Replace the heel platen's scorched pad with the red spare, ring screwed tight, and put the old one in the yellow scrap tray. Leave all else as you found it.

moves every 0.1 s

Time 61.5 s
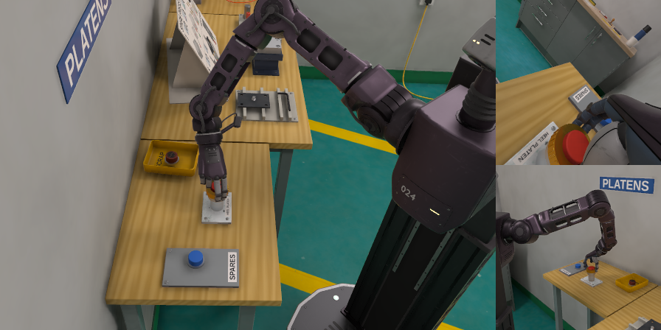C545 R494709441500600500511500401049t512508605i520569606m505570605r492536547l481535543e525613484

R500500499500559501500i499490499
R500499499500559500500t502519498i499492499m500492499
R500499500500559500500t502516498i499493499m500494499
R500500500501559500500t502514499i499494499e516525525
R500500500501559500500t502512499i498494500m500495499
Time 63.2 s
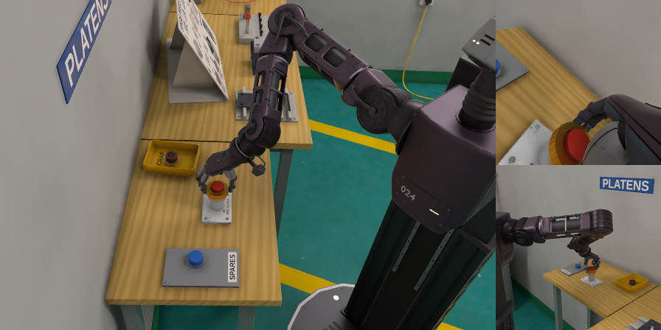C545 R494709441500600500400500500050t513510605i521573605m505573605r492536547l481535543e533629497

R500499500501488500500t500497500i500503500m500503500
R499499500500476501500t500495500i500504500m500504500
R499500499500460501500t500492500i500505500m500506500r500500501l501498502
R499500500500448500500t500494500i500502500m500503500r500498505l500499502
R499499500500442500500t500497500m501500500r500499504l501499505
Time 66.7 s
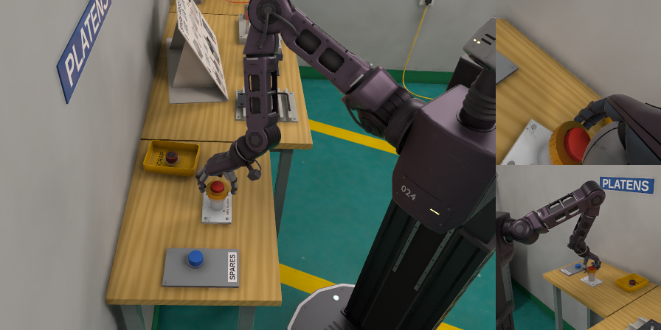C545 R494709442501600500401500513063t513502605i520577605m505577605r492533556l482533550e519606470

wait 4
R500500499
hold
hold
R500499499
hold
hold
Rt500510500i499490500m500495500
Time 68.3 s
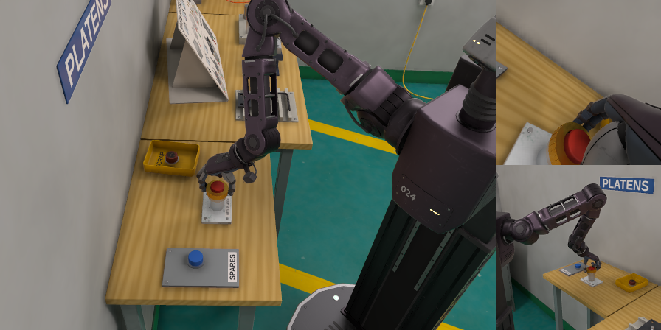C545 R494709442500600500404500529052t512506604i520571605m505571605r492533556l482533550e519609472

R501499499500543500500t503537492i498481498m500484496l500500498e486508478
R500499500500552500500t505546484i498475495m499478493r500500497l501500498e484502465
R500500500500557500500t505542486i498477495m499480494l501500498e485494453
R501500499500558500500t504540487r500500498l501500498
R501499499500558500500t504534491i497482497m500484496r500500498l500500498e492504476
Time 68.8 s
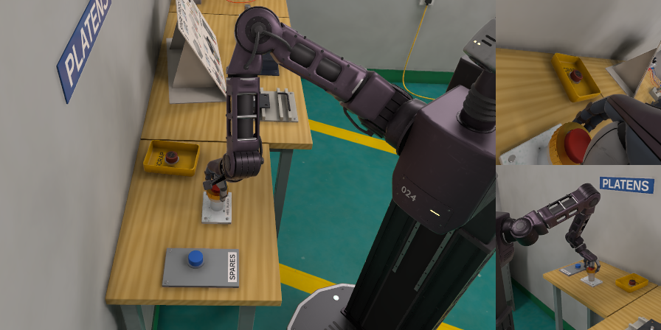C545 R494710441500600500466500594047t512510605i521569605m504569605r492533552l483533547e512610456

R501500500500558500500t503524495i497486498m501488498r500500498l500500498e494505483
R501500500500558500500t503518498i498490499m501492499r500500498l500500498e495506486
R501499500500557500500t502514498i499492499m501494499r500500498e496506490
R501500499500558500500t502510499i499493499m500495499r500500498l500501498e496508497
R501500499500557500500t502508500i499494500m500496500r500501498e497510505
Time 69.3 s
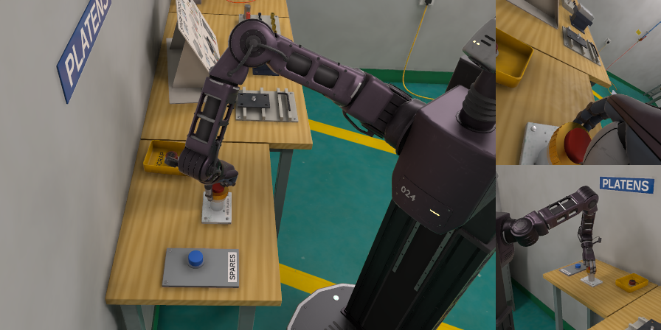C545 R494710441500600501562500579049t512508604i521570605m505570605r492533549l482534544e509613450

R501500499500558500500t503510500m500495500e498509509
R501499499499558500500t503517498i498490499m500491498r499501500l500501500
R501500499499558500500t503527495i498485498m500487497r499502500
R501500500499557500500t503537490i498479496m499481495
R501500500500557500500t503535491m500483496r500501499l500500499
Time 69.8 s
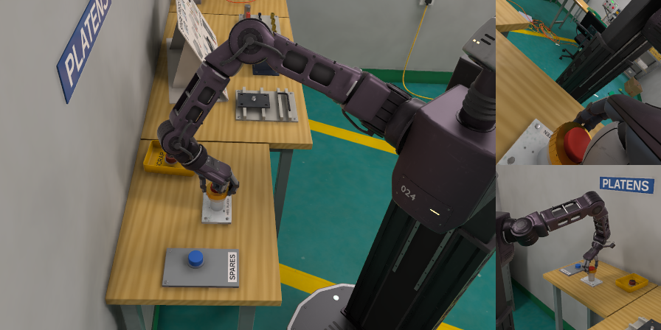C545 R494710441500600500599500490047t513509604i521569605m505569605r491536548l482535544e510618460

R501500500500557500500t503532492i498481497m500484496r500501499
R501499500500558500500t503528494i497484498m500487497
R501499500500558500500t502521496i497487498m500490498
R501500499500557500500t502515498i498490499m500492499r500500499
R501500499500556500500t502511499i499492499m500494499
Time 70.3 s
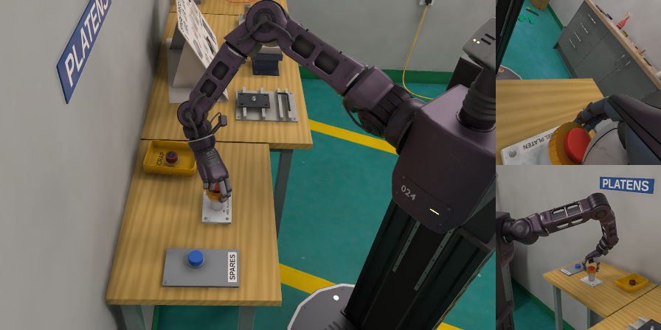C545 R494710441500600500544500410048t513508604i520569605m505569605r491536547l482535543e519618479

R501500499500557500500t501510500i499493500m500495500
R501499499500557500500t501511499
R500499500500557500500t501517498i498491499m500494499
R500500500500557500500t503526495i498487498m500489497r500500501
R500500500501557500500t504534492i498483497m500485496
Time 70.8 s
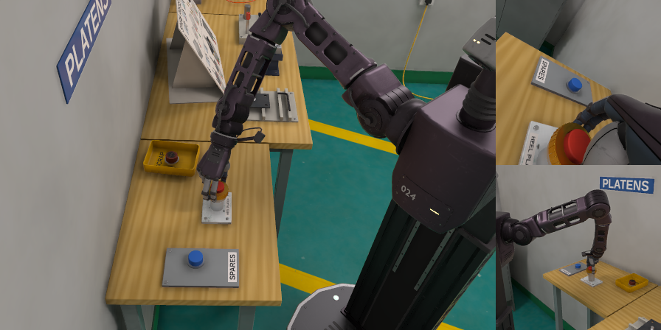C545 R494710441500600499456499410048t512508604i520569605m505569605r492536547l482535543e531613490

R501500500501558500500t503533492
R501500499501557500500t503529494i498484498m500487497r500500499
R500500499501555501500t503525496i498486498m501488498
R500500499501546501500t503519497i498488498m501490498
R500499499501534501500t503514499i499490499m501493499
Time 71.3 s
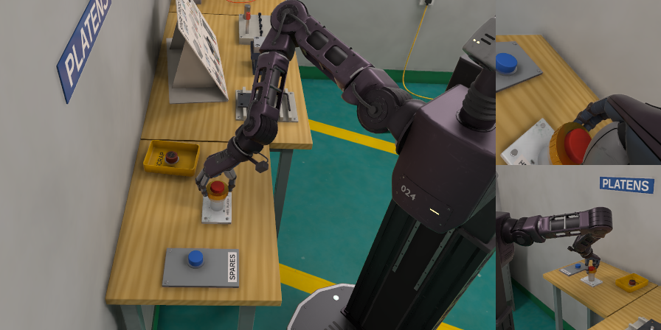C545 R494710441500600500401500489048t512509604i520570605m505570605r492536547l482535543e535626498

R500499499501519500500t502511499i499492499m500494499
R500500500500508500500t502509499m500495499
Rt502513499i498491499m500493499
R500499499t503519498i498487499m500489498
R500499499t503526495i498483498m500485497
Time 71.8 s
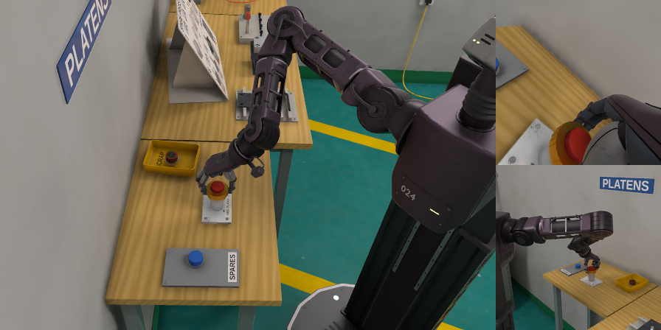C545 R494710442501600499400501501048t513509604i520570605m505570605r492536547l482535543e533630497

Rt501513499i499491500m500493499
R500499499501498501500t500499500i500501500m500501500
R500499499501492501500t500497500i500502500m500503500
R499500499500482501500t500495500i500504500m500504500
R499500499500468500500t500492500i500506500m500506500r500500501l500500501
R499500500500454500500t500494500i500504500r500497503l501498502
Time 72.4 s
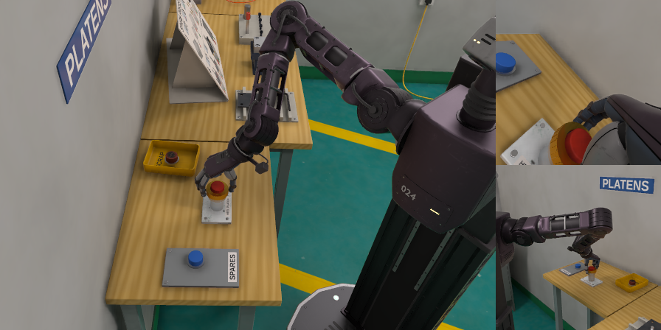C545 R494710441500600500402500478058t513504605i520575605m505575605r492536547l482535543e535626498

R500499500500445500500t500497500m500502500r500498505l500499504e503467491
R500499500500443500500r500499503l500499503
R499498499500441501500r500500502
R499498498499442501500r500500502l500500501
R500499498500442500500l501500501e474497472
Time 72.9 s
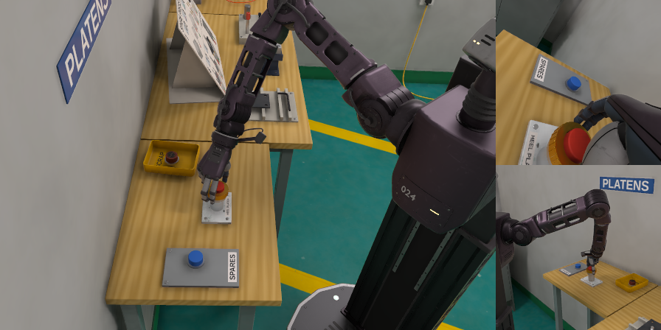C545 R494710442499600500455500411063t513501605i520577605m505578605r492534552l482533547e530612488

R501500499500442499500r500500502l501500501
R501501500500442499500r500500502l500500501
R501500500500443499500l500500501
R501499499500442500500r500500502l500500501e477514473
R502499499500443500500l500500501
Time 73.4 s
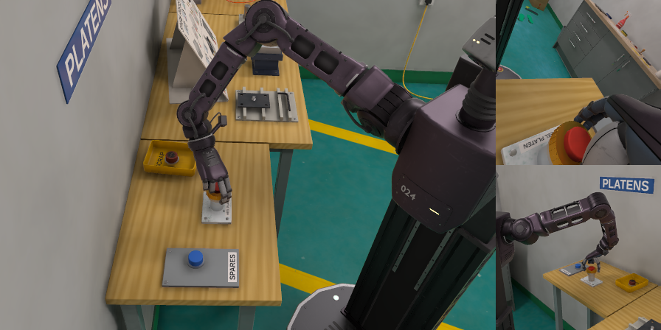C545 R493710442500600500561500420063t513501605i520577605m505577605r492534555l482533548e518617477

R502500499500443500500l500500501
R502500499501443500500
R501499499501443500500l501500501
R501499499500443500500
R501499499500443500500
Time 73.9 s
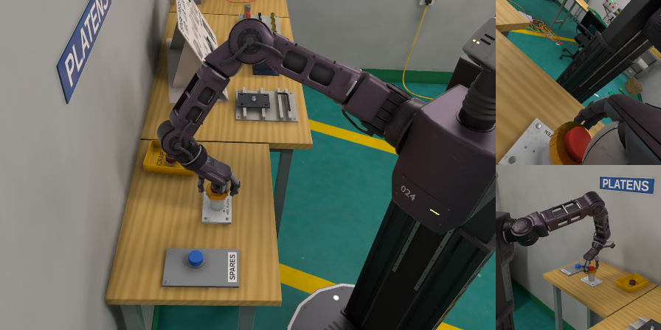C545 R494710441500600500600500509063t513501605i520577605m505577605r492534556l482533550e510618459

R502499499500443500500
R501499499500442500500
R501499500500443500500
R501499501501443500500
R501499500500443500500e505488496
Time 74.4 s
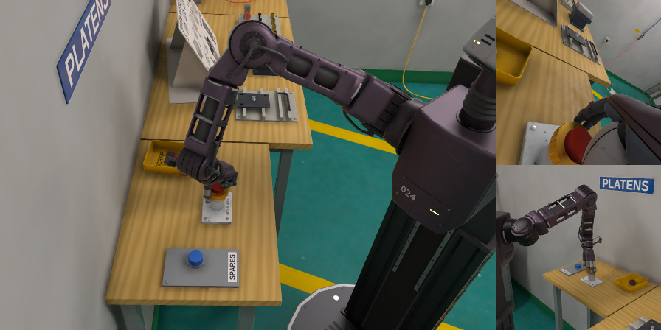C545 R494710441500600500554500584063t513501605i520577605m505577605r492534556l483533550e509611447

R501499500500443500500e504495512
R501499500500443501500e505495517
R501500500500443501500e505498523
R500500499500443501500
R500499499500448501500
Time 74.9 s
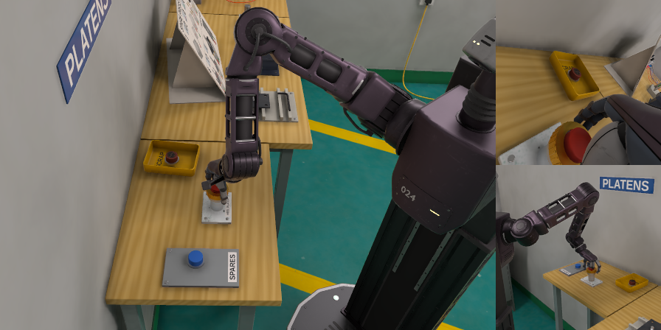C545 R494710442500600500450500586063t513501605i520577605m505577605r492534556l483533550e512609455

R501499499500459500500
R501499499500474500500
R500500499500488500500
hold
hold
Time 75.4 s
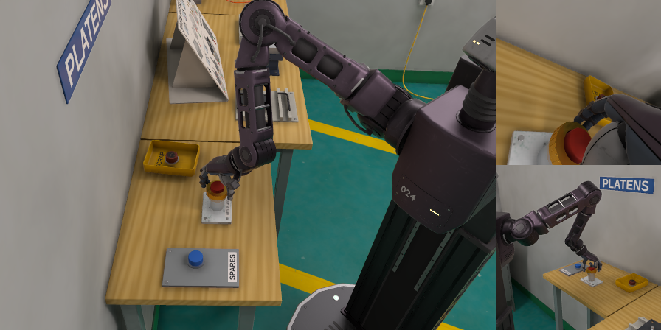C545 R494710442501600500419500558063t513501605i520577605m505577605r492534556l483533550e514608460

hold
Rt500506500i499495500m500494500
Rt500510500m500490500
R501499499500502501500t500504500i500495500m500495500
R501499499500506500500t500504500i500495500m501495500
R501499499500518500500t500499500i500495500m501500500
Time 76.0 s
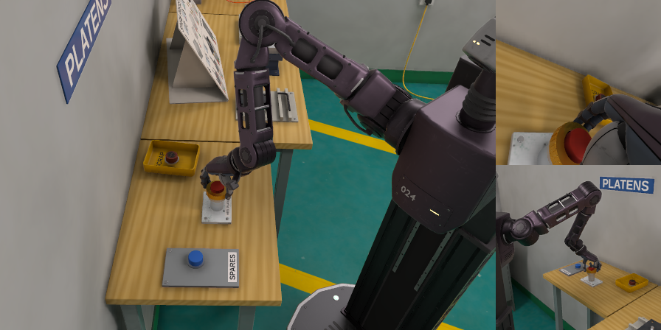C545 R494710441500600500421500561052t512507605i520572605m505571606r492534556l483533550e514608460

R500500500500530500500t501517498i499492499m500491498r500500499l500500499
R501500500500544500500t503535492i499485498m499483495r500500497l500500498
R501499499500553500500t506547483i498478496m499476492
R501499499500559500500t506544485i498480497m499479494l500500498
R501499500500559500500t506541487m499478494r500500498l500500498e494506485
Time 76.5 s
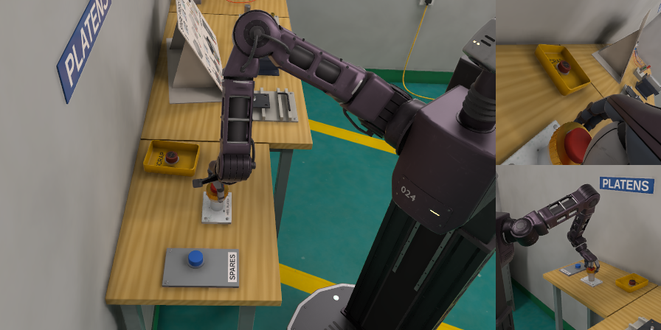C545 R494710441500600500485500599047t511510604i520570605m505569605r492533553l482533548e511612454

R501499500500560500500t505534491i498482498m500482496r500500498
R501499500500560500500t503526495i499487499m500486497r500500498l501501498e496506492
R501500500500560500500t502518497i499490499m500489498r500500498
R501500500500560500500t502514498i499493499m500492498r500500498l500500498e498509505
R501500500500560500500t501510499i500494499m500493499r500500498l500500498
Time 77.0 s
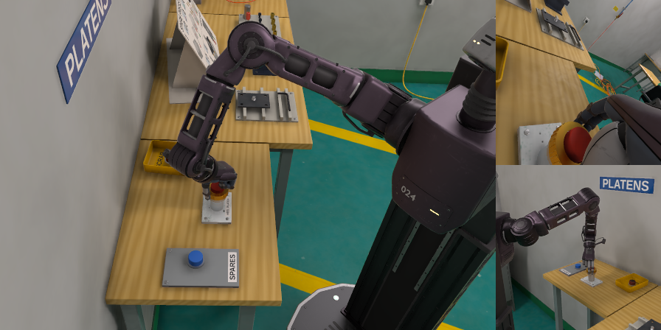C545 R494710441500600500571500570048t513509605i520570605m505569605r492533550l483534545e509615452

R501499499500560500500t501508500i500496500m500495500r500501498e502509521
R501499500500559500500t501511499i500494500m500493499l500501499
R501500500500559500500t502518498i499492500m500490498
R501500500500559501500t502526495i499487498m500486496r499501500
R501499500500559501500t503531493i498484498m500483496r499501499
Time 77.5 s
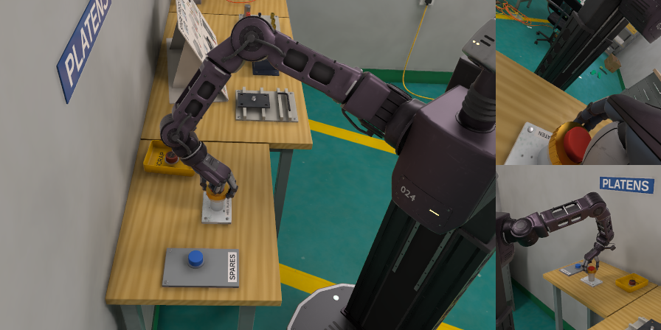C545 R494710441500600500593500464048t513509604i520570605m505570605r492534548l482535543e512619466

R501499500500560500500
R501499499499559500500t503529494i498485498m500484496r500501499
R501499499500559500500t503525495i499487499m500486497r500501499
R501499499500559500500t502521497i499489499m499488498
R501500499500559500500t502517498i499491499m499490498
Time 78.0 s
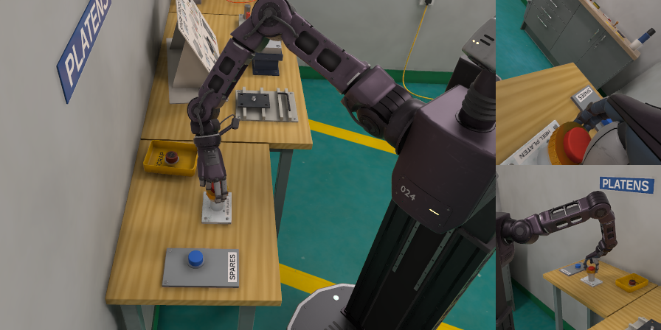C545 R494710441500600500515500401048t513509604i520570605m505569605r491536547l482535543e524615483

R501499499500560501500t502515499i499493500m500492499
R501499500500560500500t501513499i499495500m500493499
R501500500500559500500t502515499i499494500
R501500499501559500500t502521497i499491499m500489498e518525527
R501500499501558500500t503528494i499487498m500486496
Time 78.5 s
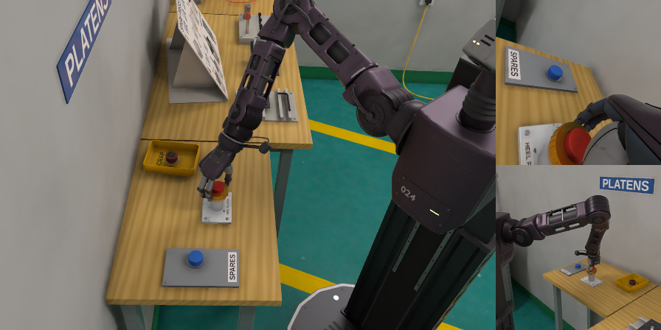C545 R494710442500600500422500438048t512509605i520570606m505570606r491536547l482535543e536618496

R500500499501555500500t503529494i499485498m500484496
R500500499501550501500t503528494
R501499498501532501500t503526495i499486498m500485496
Rt503523496i499488499m500487497
R500499499500502500500t503520497i499489499m500488498
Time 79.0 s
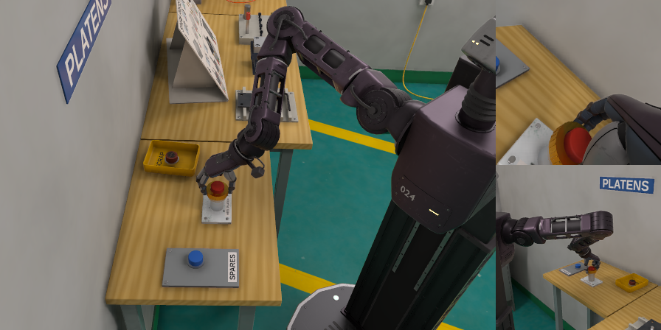C545 R494710442500600500400500500048t512509605i520570605m505570605r491536547l482535543e533630497

Rt502517498i499491499m500490498
Rt502515498
Rt501508499i499495500m500495499
R500500498500498501500t499500500i500499500m500499500
R500500498500492501500t500498500i500502500m500502500
R500499499500482500500t500496500i500504500m500504500
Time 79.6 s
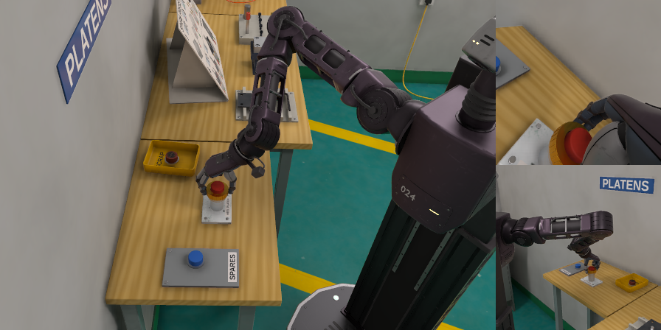C545 R494710442500600500400500498051t513507605i520572605m505571606r491536547l482535543e533630497

R500499499500468500500t500492500i500508500m500508500r500500501l500500501
R500499499500453500500t500494500i500506500r500497503l500499503
R500500500500444500500t500497500i500501500m500502500r500498505l500499502
R499499500500440501500r500499503l500499504
R499499499500439501500r500500502
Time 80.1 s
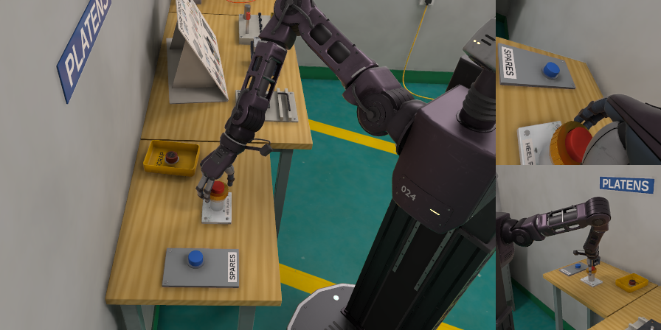C545 R494710442500600500431500428063t513501605i520577605m505578606r492534551l482534546e535616495

R499499498500439501500r500500502l501499503e472483465
R500500498500440500500l501499502
R501500499500440499500t500501500r500500502l500500501
R502500500500440499500r500500502l500500501
R502499500500440499500
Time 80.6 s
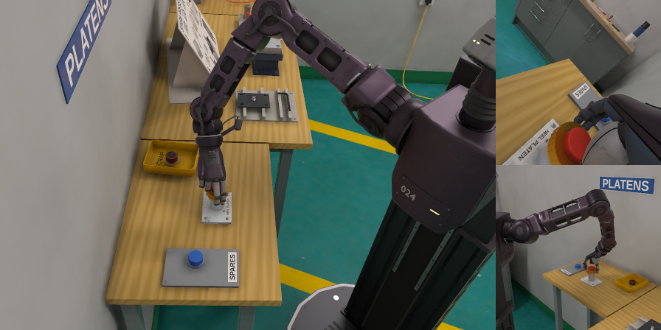C545 R494710441499600500529500404062t513502605i520577605m505577606r492533554l482533549e521615480

R502499500500441499500
R501499499500441500500r500500501
R501500499500444500500
R501500498500450500500
R502499499500464500500
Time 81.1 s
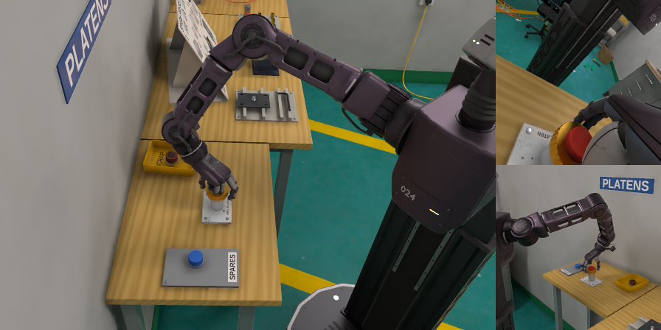C545 R494710442500600500594500465062t513502605i520577605m505577606r492533555l482533550e512619465

R501499499500482500500
hold
hold
hold
hold
hold
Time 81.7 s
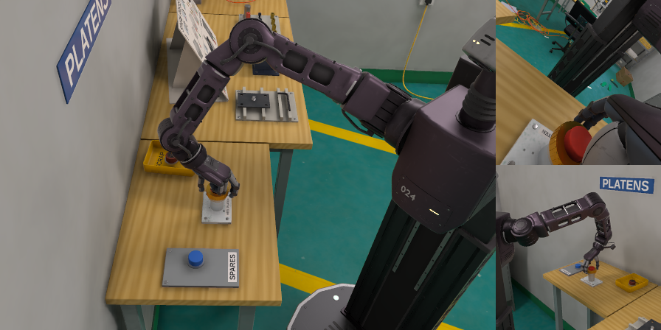C545 R494710441500600500599500488062t513502605i520577605m505577606r492533556l482533550e510619462

R502499500
R503499500
hold
hold
hold
Rt500512500i500488500m500488500
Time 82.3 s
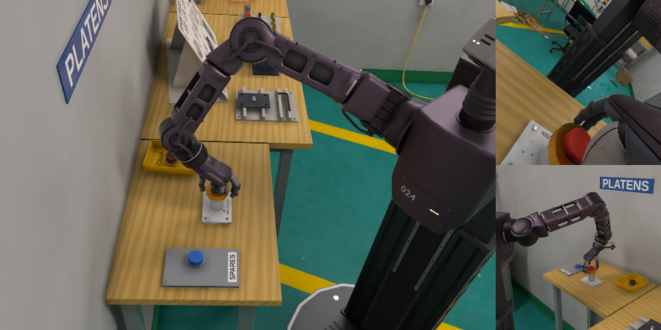C545 R494710441500600500599500488062t513502605i520577605m505577606r492533556l482533550e511619463

hold
R501500500500503500500t500505500i499498500m500498499
R501499499500507500500t501519498i499495500m500496498r500501498l500500499
R501499500500517500500t503536491i498486498m500487496r500500497l501500498
R502499500500529500500t505545485i498479496m500480494
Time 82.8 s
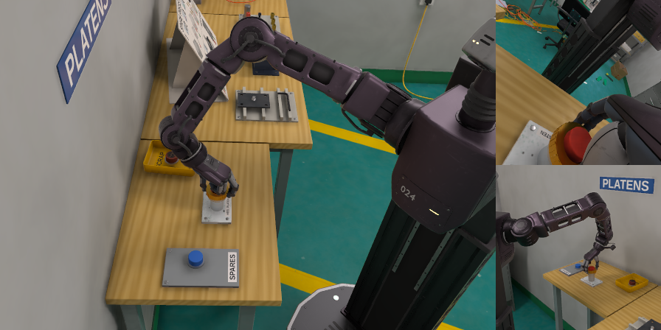C545 R494710442500600500597500477048t512509605i520570606m505570605r492534554l482533549e511619465

R502499499500543500500i498478496r500500498l501501498e511500526
R503499499500552500500t506546482i498474494m500475493r500500498l501500498
R503499499500557500500t506545482m500476493r500500498l500500498
R502499499500558500500t505540487i497479496m499480495r500500498l500500498
R502499499500558500500t505533491i497484497m499484496r500500498l500500498
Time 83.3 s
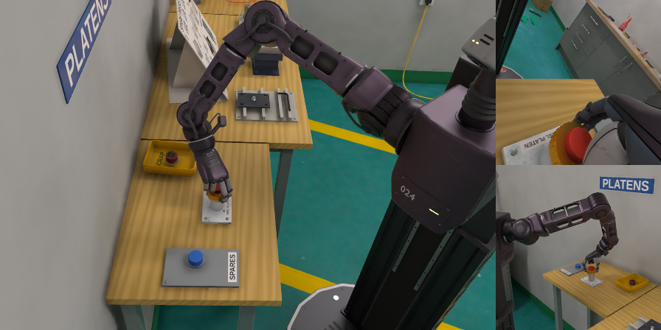C545 R494710442500600500546500411046t511510605i522569605m505569605r492534551l482533546e520617479

R502499499500558500500t504524495i497488498m499489498r500500498
R501499499500558500500t504518497i498491499m500492499r500501498l500501498
R501499499500557500500t504514499i498493500m500494500
R501499499500553500500m501494499r500501499
R502499499500548500500t503521497i499489499m500490498r500501499l500501499
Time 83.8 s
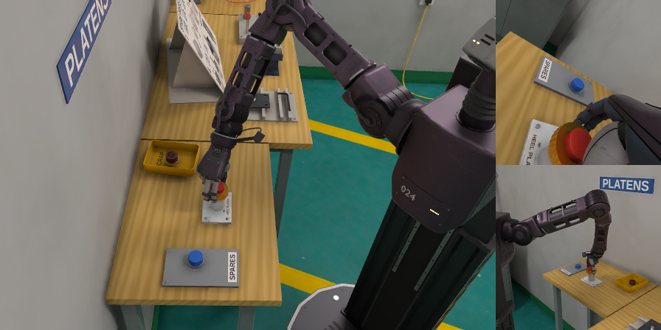C545 R494710442500600500451500413049t513508605i520570606m505570605r492534548l482534543e532613491

R502499499500543500500t504533492i499483497m500484496l500501500
R501499500500538500500t507545483i498475494m500477493r499501500
R500499500500533500500t510546482i497475494m499475492r499501500
R500499500501529500500t512545483m499476492
R500499500501524500500t513540486i495479495m498479494r500501499
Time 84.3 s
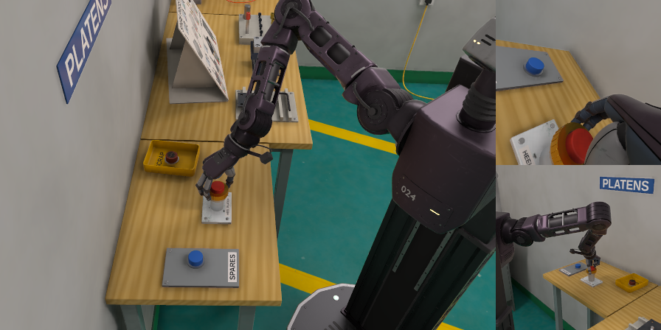C545 R494710441500600500409500458046t507511604i523568605m506570605r491536548l482535543e536623498

R500499500501520500500t514533491i495483497m499483496l500500499
R500499501500512501500t517524495i495487498m498487497
Rt518518498i495491499m498490498
R500499502501503500500t517513499i495493499m497492499
Rt515509500i496495499m497493499
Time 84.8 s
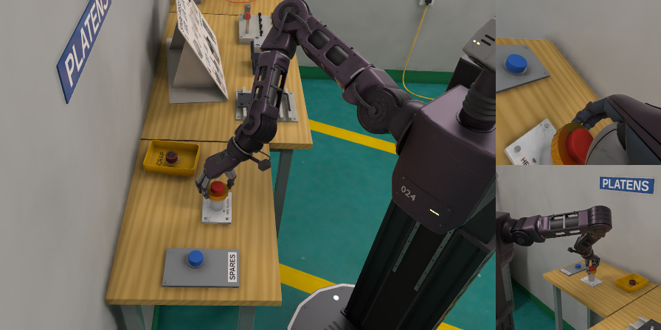C545 R494710441500600500403500474047t505510604i522569605m506571605r491536547l481535542e536625498

Rt513510500i496493500m498491499
Rt515518498i496488499m499489498r500500501l501500501
R501499499500503500500t515533492i496480497m500482496r500499501
R502499499500505500500t516546482i497473494m500476493
R502499499500508500500t516547481m500476492
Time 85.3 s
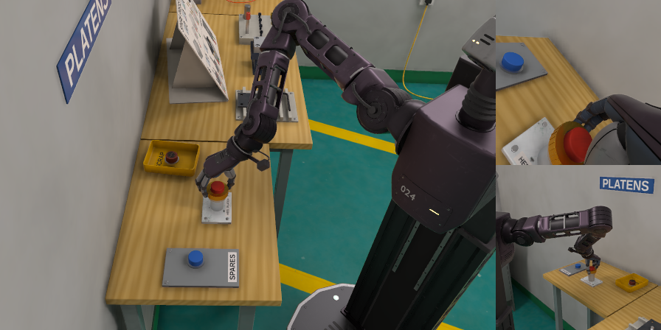C545 R494710442500600500403500477046t507511604i521570605m505569605r492536548l482535543e535626498

R501499498500511500500t517547480i496472493m500475492r500501499
R501499498500510500500
R501499498500507500500t520542484i494476494m499478493l500500499
Rt522535489i494479496m498482495
R501499499t521527494i494484498m498486497
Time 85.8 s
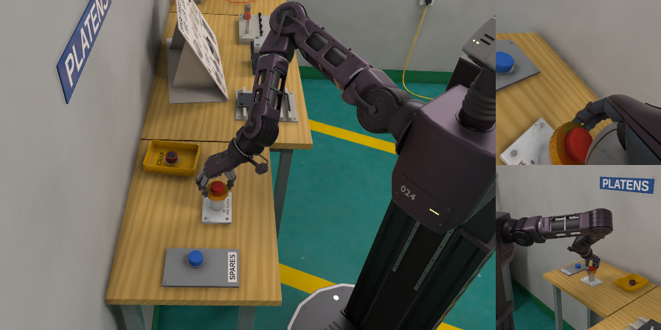C545 R494710442500600500401500487045t504511604i522569605m506570605r492536547l482535543e534628498

R501499500t516520496i495488498m498489498
Rt510514498i497491499m499492499
Rt503505500i499497500m500497500
Rt499499500i501501500m501501500
Rt500498500i500503500m500503500
R501499500500501500500t500496500i500505500m500504500
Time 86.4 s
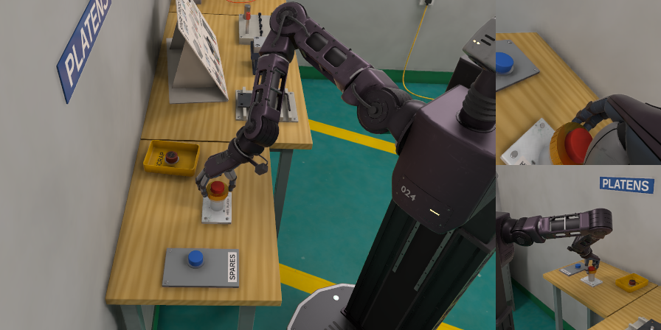C545 R494710441500600500401500488051t508508604i522572605m505573606r492536547l482535542e534628498

Rt503483498i499516499m500516499r500498502l500498502
R500498499t503479498i498516499m500517499r500499502l500498504
R500493499t503485498i498510499m501512499r500498505l500499503
R500486499t502495499i499504499l501500505
R501476499t501501500
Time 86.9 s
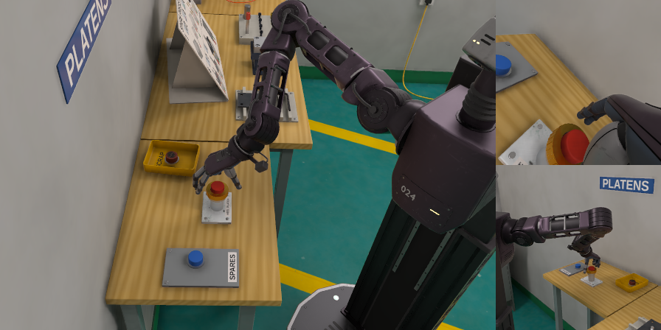C545 R494707442500600500401500488080t512488602i520588604m505590605r492534552l482533547e535626498

R501467499i500501500r500500502
R501462499t502501501r500500502
R501461499l500500501
R501469499t500500501r500500502
R500478499
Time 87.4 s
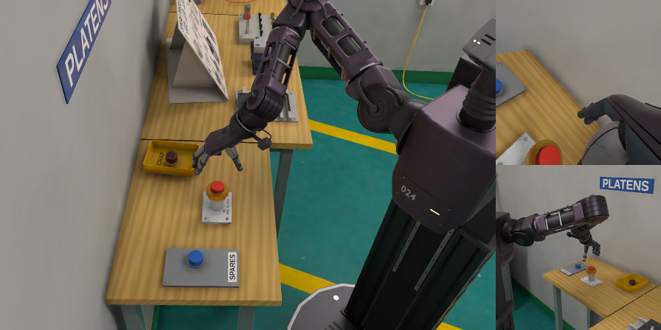C545 R494690442500600500401500488080t514489603i520589604m506590605r492534554l482533550e542614499

R500489499
hold
hold
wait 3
R499500498
hold
